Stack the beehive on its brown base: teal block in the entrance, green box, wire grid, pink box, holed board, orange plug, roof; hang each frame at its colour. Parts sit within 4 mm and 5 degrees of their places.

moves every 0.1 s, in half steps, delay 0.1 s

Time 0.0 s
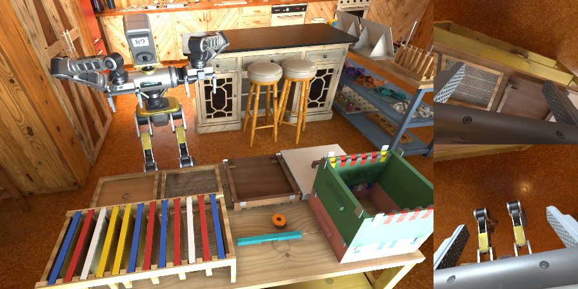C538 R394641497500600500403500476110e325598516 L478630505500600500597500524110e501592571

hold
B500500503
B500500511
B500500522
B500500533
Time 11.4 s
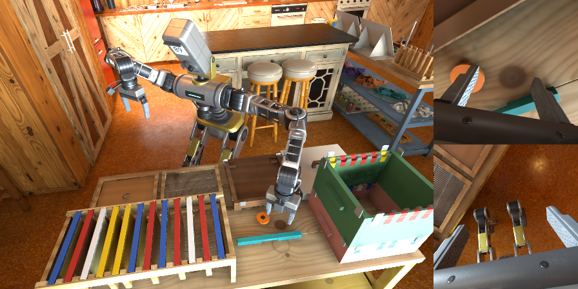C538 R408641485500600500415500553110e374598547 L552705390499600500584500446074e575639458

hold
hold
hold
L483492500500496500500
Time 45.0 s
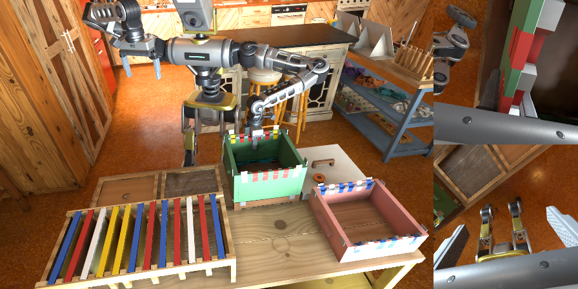C538 R430591466500600500404500527110e380548517 L535680467501600501513501401017e599602492

L503502501
hold
L501498502
L501482502
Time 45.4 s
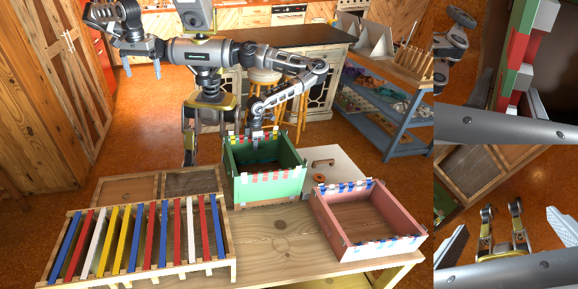C538 R430591466500600500404500527110e380548517 L535680467501600500513500401036e599603491

L500462500
L500438500
L500418500
L500410500
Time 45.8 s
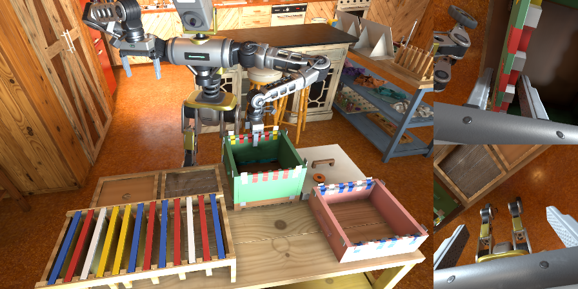C538 R430591466500600500404500527110e380548517 L535670467501600500513500401036e600600493

L501414502
L501432502
L500454500
L500476500
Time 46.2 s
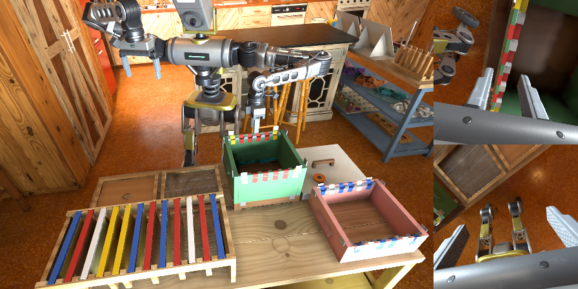C538 R430591466500600500404500527110e380548517 L536654467501600500513500401036e601596495

hold
hold
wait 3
L497502503
hold
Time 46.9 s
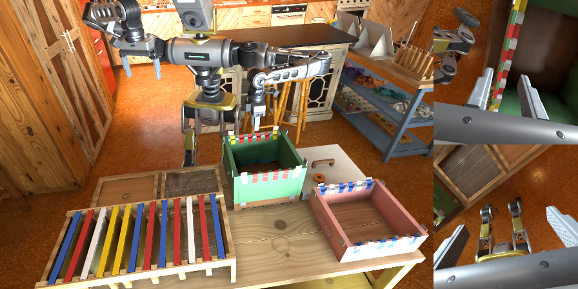C538 R430591466500600500404500527110e380548517 L536652467501600500513500401036e601596495

hold
hold
B500500502
B500500508
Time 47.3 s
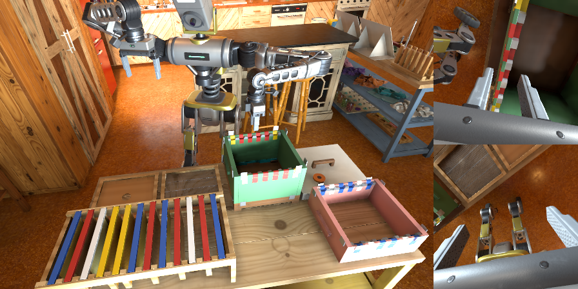C538 R430591466500600500404500527110e380548517 L535652467501600500513500401036e601596495

B500500519
B500500531
R502500499 B500500543
L503500501 B500500552
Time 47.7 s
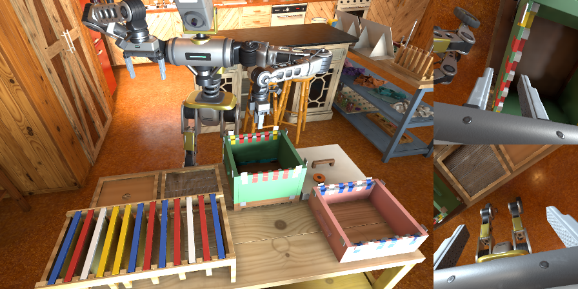C538 R436591462500600500402500520110e382548511 L541652471501600500520500402036e604596501

R502500499 B500500560
B500500567
B500500572
B500500575
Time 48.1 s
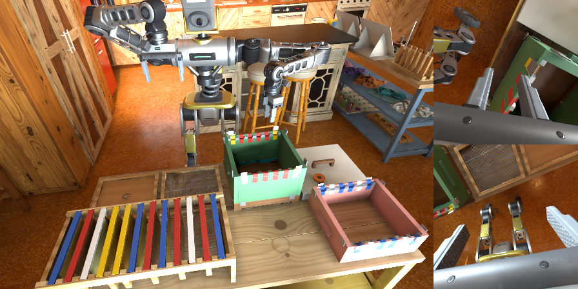C538 R454591455500600500400500501110e392548494 L555652484501600501538500408036e611596524

B500500577
B500500578
B500500576
B500500571
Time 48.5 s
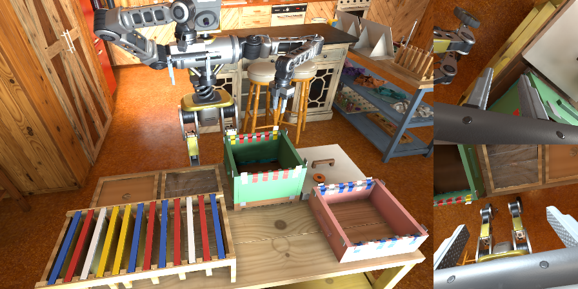C538 R478591451500600500403500478110e407548474 L569652503501600501559500419036e614596555

R500500500 B500500565
B500500559
B500500551
B500500541
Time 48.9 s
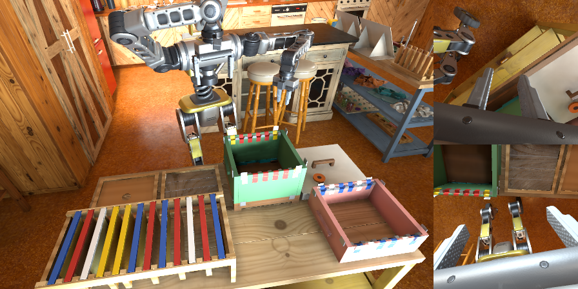C538 R499591453500600500409500458110e428548459 L578652522501600501574500433036e610596586

B500500530
L499500498 B500500519
R497500499
L499500498
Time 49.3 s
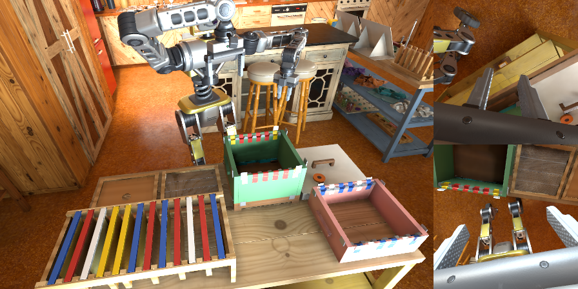C538 R506591454500600500412500452110e434548456 L579652528501600501578500438036e607596593

hold
hold
hold
hold
R501500502502502499500
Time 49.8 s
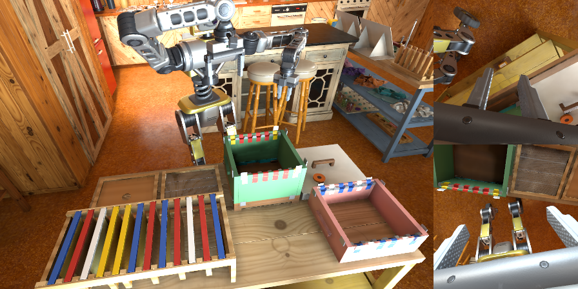C538 R505591454500600500412500452110e434548456 L579652528501600501578500438036e608596593

R506502504505506496500
R512506508509510490500
R518508515515516484500
R525506521522522479500
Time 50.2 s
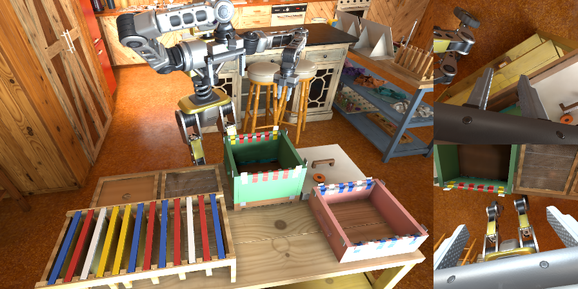C538 R507592455505600505410507457110e433549455 L579652528501600501578500438036e607596593

R532502524528528477500e482514492
R538498527535534474500e478516493
R542492527543542471500e473524491
R544482526549548471500e468530488
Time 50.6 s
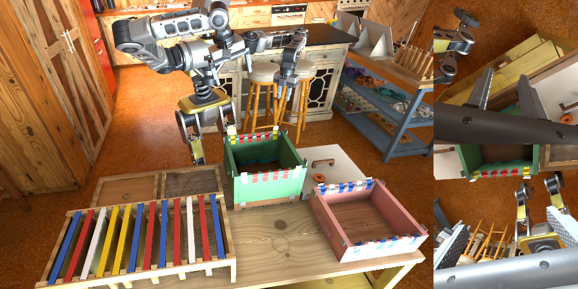C538 R514592461526593524406531484110e429553453 L579652528501600501578500438036e607596593

R546470521557554470500e466532489
R547458512566560471500e462534491
R544446498577564471500e460538491
R541436483584566473500
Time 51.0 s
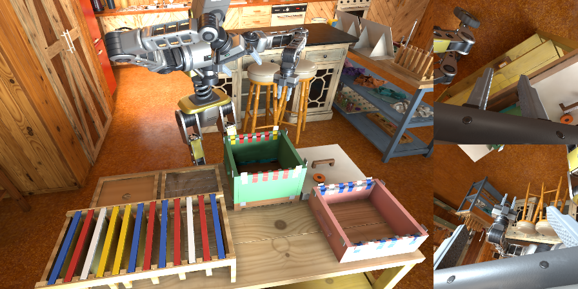C538 R524585465559568544420544540110e422559451 L579652528501600501578500438036e607596593

R534430460593568476500
R524428438602568477500
R508432412609568479500
R491442390614568479500
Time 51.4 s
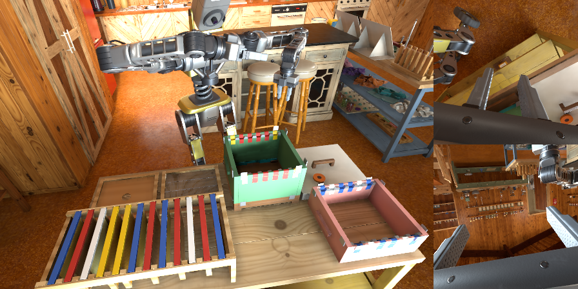C538 R530568452592518535466493594110e411571450 L579652528501600501578500438036e607596593

R475458370619566477500
R455480357621564474500
R435506349622562472500
R419532351621562470500
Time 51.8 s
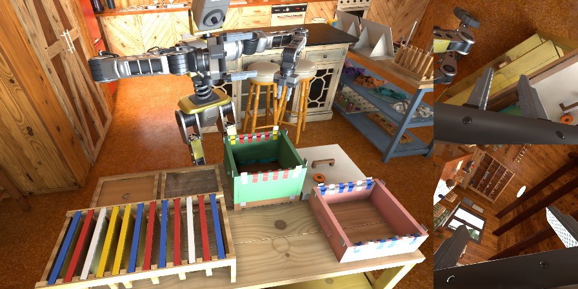C538 R524562425599490494497426567110e403577452 L579652528501600501578500438036e607596593

R404556356618562467500
R391580372613562466500e458536526
R381600393606562465500e460524530
R377610416598562466500
